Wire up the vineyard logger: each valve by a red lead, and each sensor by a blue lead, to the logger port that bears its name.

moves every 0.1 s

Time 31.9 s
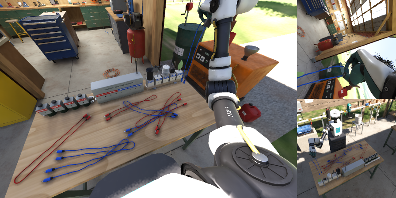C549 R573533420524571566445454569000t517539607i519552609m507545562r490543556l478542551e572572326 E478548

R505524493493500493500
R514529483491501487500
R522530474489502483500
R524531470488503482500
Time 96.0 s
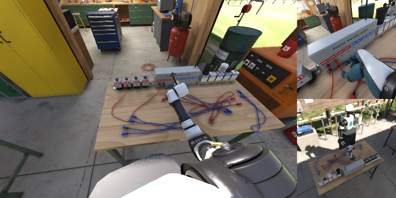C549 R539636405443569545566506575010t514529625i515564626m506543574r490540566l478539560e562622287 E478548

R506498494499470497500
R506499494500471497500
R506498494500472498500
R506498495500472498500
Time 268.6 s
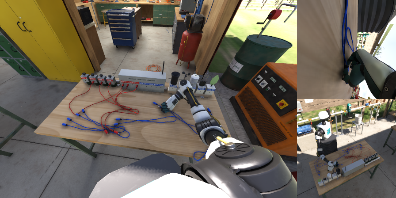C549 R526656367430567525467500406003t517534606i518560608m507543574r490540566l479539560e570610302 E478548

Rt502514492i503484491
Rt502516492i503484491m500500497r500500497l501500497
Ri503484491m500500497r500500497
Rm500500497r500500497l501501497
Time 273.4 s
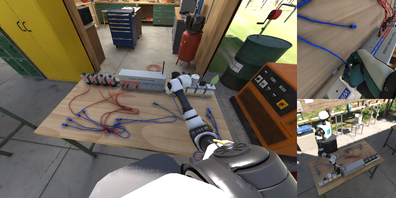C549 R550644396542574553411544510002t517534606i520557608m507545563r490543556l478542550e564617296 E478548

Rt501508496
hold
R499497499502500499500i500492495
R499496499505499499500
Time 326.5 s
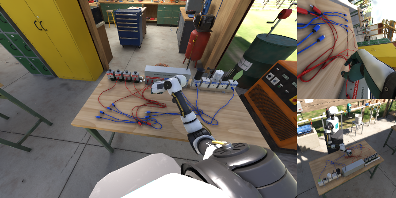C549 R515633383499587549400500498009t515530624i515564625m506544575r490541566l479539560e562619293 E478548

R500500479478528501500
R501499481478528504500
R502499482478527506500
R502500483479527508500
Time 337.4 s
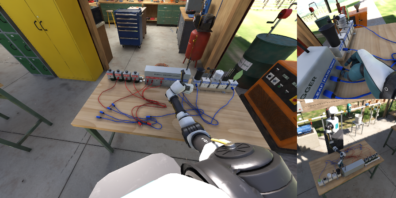C549 R577641412504564577599509487009t515530625i515564626m507544573r490540566l478539559e555617299 E478548

hold
R499499499
R498499500t500505500i501494500
hold
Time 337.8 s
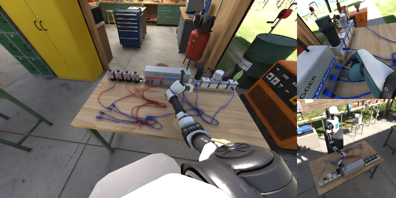C549 R576641412504564577599509488005t515532625i516561626m507544574r490540566l478539559e554617299 E478548

Rt500505500i501493500
Rt500505500i501494500
Rt499505500
Rt499503500i500499499
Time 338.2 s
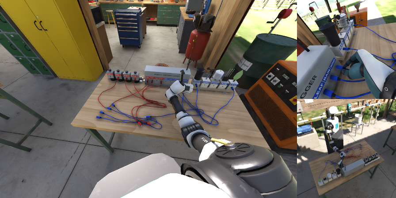C549 R576641412504564577599509488000t515536625i516557627m507544574r490540566l478539559e554617299 E478548

Rt500505498i501493497m500500499r500500499
Rt501509496i502488495m500500497r500500497l500500498
Rt501510496i502486496l501500497
R500498500t500507498i501491498m500500497r500500497
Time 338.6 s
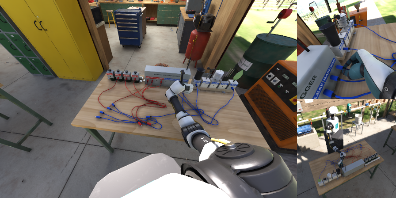C549 R576641412504564577599509488000t515537624i516555626m507544572r490540563l479539557e554617299 E478548

R501497501t500505498i501493498m500500497r500500497l501501498
R501497504m500500497r500500497l500500498
R500497507t501508498i502491497m500500497r500500497l500500498
R498497509t501510498i502490497m500500497r500500497l500500498
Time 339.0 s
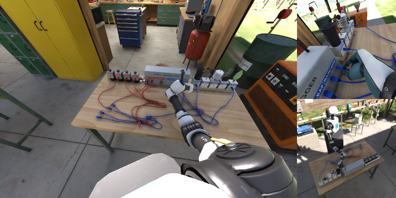C549 R577641414504565576599509487000t514536624i516554626m507544568r490540560l479540554e554616301 E478548

R498496511t502511497i502489496m500500497l500501498
R498496513t501508498i501491497r500501498
R498497513t502509497i502489496
Rt502508498i502491497r500501500
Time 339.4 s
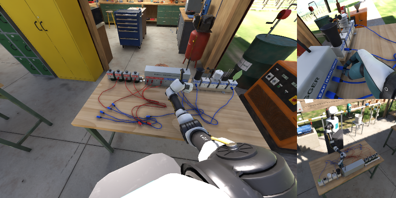C549 R577641416505565576599509487000t514537624i516555626m507544566r490541558l479541553e553615304 E478548

Rm500500501r500501501l500500501
hold
Rm500500502r499500501
hold
R498497507r500500501l501500501
R499498500r500500501
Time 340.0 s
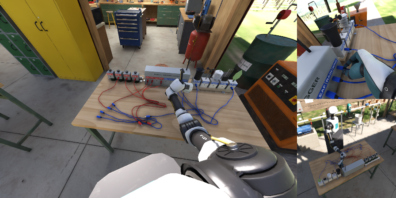C549 R577641416504565576599509487000t514538624i516556626m507544568r490541560l479541554e552615304 E478548

R500499496t502506498i501491497m500500501r500500501
Rt501501499i500498499m500500503r500500502l501499502
Rt500495500i499506500m499500506l501498503
Rt500493500i499509500r500500502
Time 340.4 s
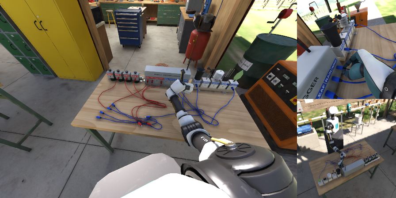C549 R577641414504564577599509487001t515535624i516557626m506544572r490541562l479539557e554616300 E478548

Rt500493500i499509499m500499503r500500502l500499502
Rt500496500m500500501r500500502l500500502
Ri500502500r500500502
hold
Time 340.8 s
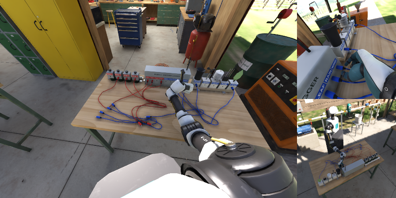C549 R577641414504564577599509488010t515529624i515564625m506544574r490541564l479539559e554616301 E478548

R498495494r500499501l500500501
R494489485500499500500r500499501
R489486476500494499500
R483487469499486499500
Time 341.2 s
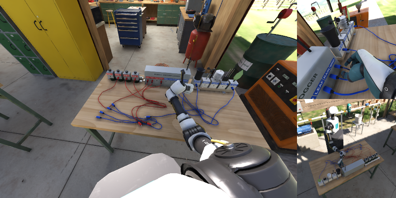C549 R574638408501564577599508492010t515529624i516564625m506544574r490540566l479539560e556619296 E478548

R477490466498478499500
R472493464497473498500
R468496464497470498500
R467497464498469498500
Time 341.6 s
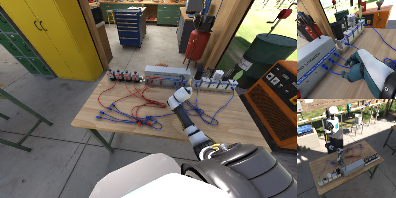C549 R563636395476567570596506527010t515529624i516564625m506544574r490540566l479539560e567624281 E478548

R466497465498467498500
R466498465498467497500
R466499466498467497500
R466499466498467497500
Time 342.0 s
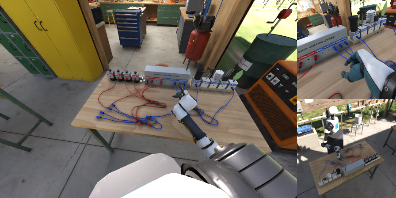C549 R549636381452570553577504564010t515529624i516564625m506544574r490540566l479539560e581622267 E478548

R466498466499467497500
R465498467499467497500
R465499468499468497500
R465499468500468497500
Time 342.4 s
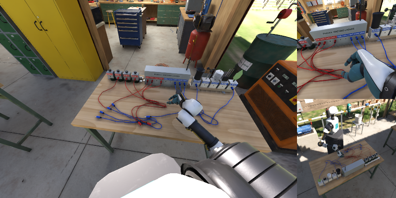C549 R536636367438573528543502590010t515529624i516564625m506544574r490540566l479539560e593614261 E478548

R465499468500469497500
R465500469501470497500
R465502471501471497500
R467506475501474497500
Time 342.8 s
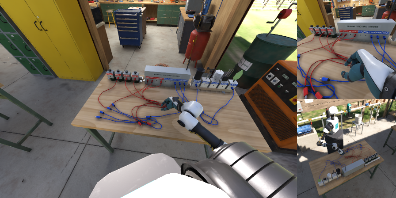C549 R523637353435576504506500600010t515529624i516564625m506544574r490540566l479539560e597611259 E478548

R471510480500480498500
R476515486500488499500
R483515492
R491509497
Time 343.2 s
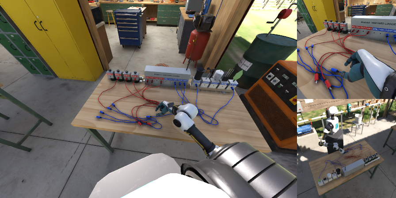C549 R515642348436577494491500600010t515529624i516564625m506544574r490540566l479539560e588619256 E478548

hold
hold
hold
hold
hold
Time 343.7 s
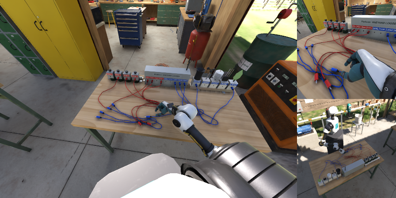C549 R515643348436577494491500600010t515529624i516564625m506544574r490540566l479539560e587619256 E478548

hold
R498499501
hold
hold
hold
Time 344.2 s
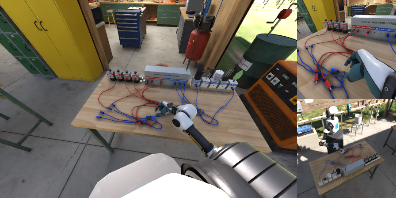C549 R515643348436577494491500600010t515529624i516564625m506544574r490540566l479539560e586620256 E478548

R488506499500501500500
R477512498500502500500
R468517496500503500500
R469517497500503499500
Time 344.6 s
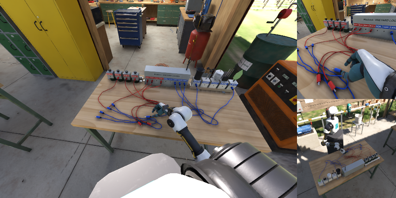C549 R508647348436576496493500600010t515529624i516564625m506544574r490540566l479539560e571628252 E478548

R478517498
R489515499
R497512499
R499507500
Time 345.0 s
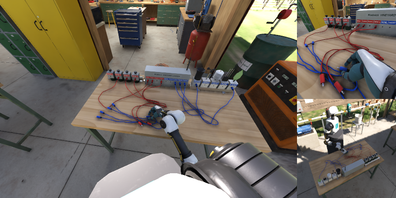C549 R503653347436577497495500600010t515529624i516564625m506544574r490540566l479539560e560631249 E478548

R499504500
hold
hold
Rt498505500i500495500
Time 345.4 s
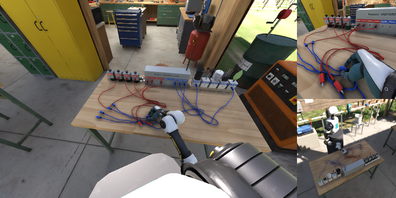C549 R503653347436577497495500600010t517529625i516564625m506544574r490540566l479539560e559631249 E478548

hold
Rt498506500i500495500
Rt498501499i501495500
Ri501495500
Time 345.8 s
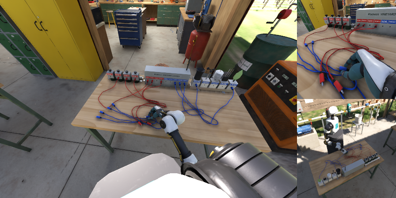C549 R503653347436577497495500600006t517530625i516559626m506544574r490540566l479539560e559631249 E478548

Ri501494500
Ri500494500
Rt498505499i500496498
Rt499512497i502490496m500500498r500500498l500501498
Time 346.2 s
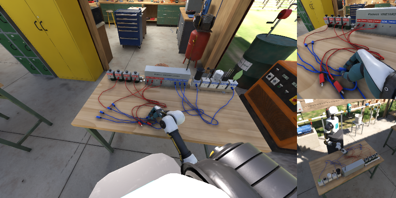C549 R503653347436577497495500600005t517529625i516554626m506544574r490540566l479539560e559631249 E478548

Rt500519495i503485493m500500497r500500497l501500497
Rt500520494i503484493m500500497l501500497
Rm500500497r500500497l501501497
Rm500500497r500500497l501500497
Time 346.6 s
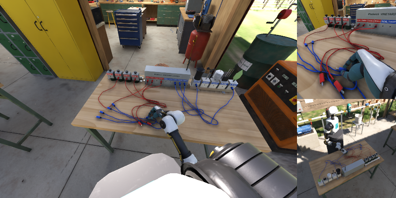C549 R503653347436577497495500600003t517531624i518552625m506544571r490540562l479539556e559631249 E478548

R499500501m500500497l500500498
R499497501m500500497r500500497l500500498
R499493500
R499487500m500500497r500501497l500501498
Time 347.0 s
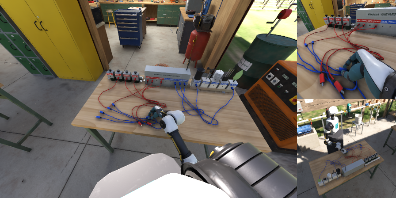C549 R503653347436577497495500600002t516531624i518553625m506544567r490540559l479540554e559631249 E478548

R499482500
R499483500m500500497l500501498
Rm500501498r499501499
R499496500
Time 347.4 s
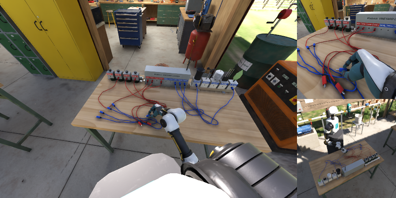C549 R503648347436577497495500600002t514531624i518553625m506544564r490541557l479541551e560631250 E478548

hold
Rm500500499r500502499l500501500
R500498501
R507493506
R516487513500501500500
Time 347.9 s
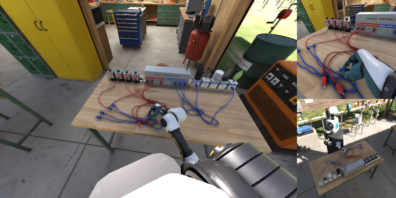C549 R504647348436577497495500600002t514531624i518553625m506545562r490543556l478542551e562631251 E478548

R528484522500506500500
R537485527499511500500
R543488529498517499500
R545489528498520499500
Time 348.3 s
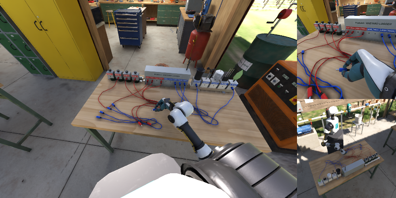C549 R515642356436577502504501600002t514531624i518553625m506545562r490543556l478542551e579624259 E478548

R546490527498523499500
R547490525498523500500
R548491522498524500500
R548493520497524500500
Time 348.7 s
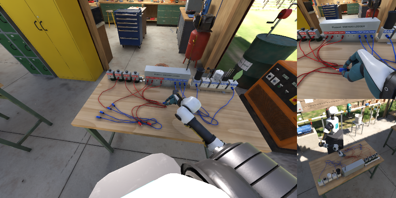C549 R535638368440578520536504593002t514531624i518553625m506545562r490543556l478542551e592614264 E478548

R548493518497525500500
R549494517497526501500
R549494515498526501500
R549495514498526501500
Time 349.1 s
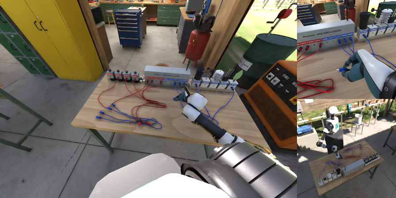C549 R554636376448578535564508576002t514531624i518553625m506545562r490543556l478542551e602604268 E478548

R550495511498527501500
R551495510498528501500
R552496509498528502500
R551497508497528502500
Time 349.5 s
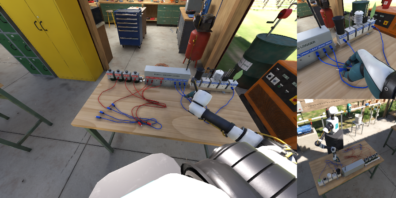C549 R574635381462578550587511548002t514531624i518553625m506545562r490543556l478542551e608594273 E478548

R552497505498529502500
R552497504498530502500
R552498501499530502500
R551499500499530503500
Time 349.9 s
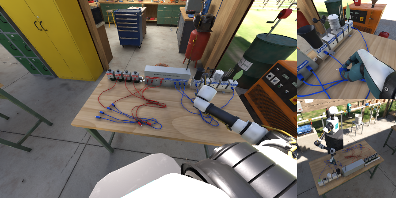C549 R596635383481579559598515512002t514531624i518553625m506545562r490543556l478542551e610589277 E478548

R551499498499529503500
R552501499499529503500
R551503502499526502500
R547505507500522502500
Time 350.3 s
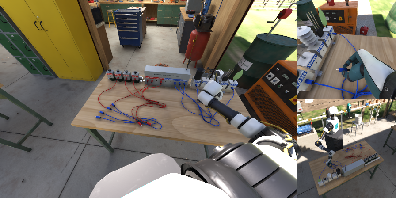C549 R617636383500579561595519475002t514531624i518553625m506545562r490543556l478542551e607591281 E478548

R529505520500513501500
R509506532500506500500
R491506540
R485505543
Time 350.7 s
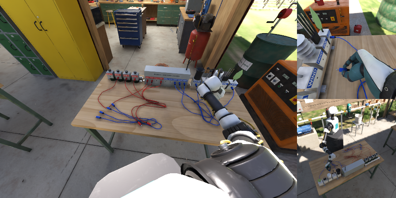C549 R624639394506579560591521463002t514531624i518553625m506545562r490543556l478542551e591602293 E478548

R485503539
R488501532
R493499520
R497498509
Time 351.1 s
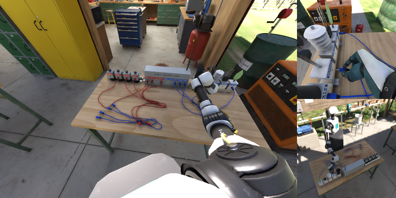C549 R620640406507580560591520463002t514531624i518553625m506545562r490543556l478542551e576602307 E478548

hold
hold
hold
hold
hold
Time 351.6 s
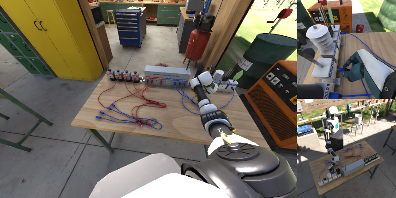C549 R620640407507579561591520463002t514531624i518553625m506545562r490543556l478542551e575602308 E478548

R499497498
hold
R500497497
hold
hold
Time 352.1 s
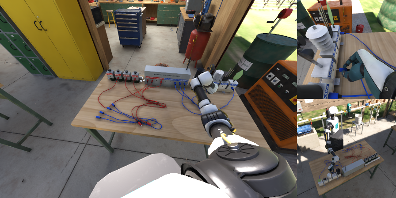C549 R620640406507579561591520463002t514531624i518553625m506545562r490543556l478542551e575602307 E478548

R499497499
R507500494500500497500t504516495i501486494
R520505486499500491500t504515496i501487495
R532510478499500486500i500488495
R538511474499500484500t502514496
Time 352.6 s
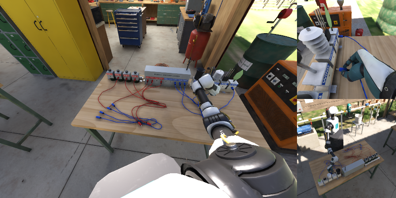C549 R627642403514579560592511463002t516532624i517553625m506545562r490543556l478542551e578603304 E478548

R531515478499500487500t501513496i501488495
R516522488t500513496
R503525496
R498520499
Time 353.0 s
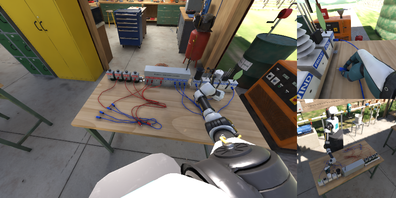C549 R635650398523577559593500463002t516532624i516553625m506545562r490543556l478542551e579606301 E478548

R498512499t500512496
R499505499
R499503498t499512497
R499503498500500500500
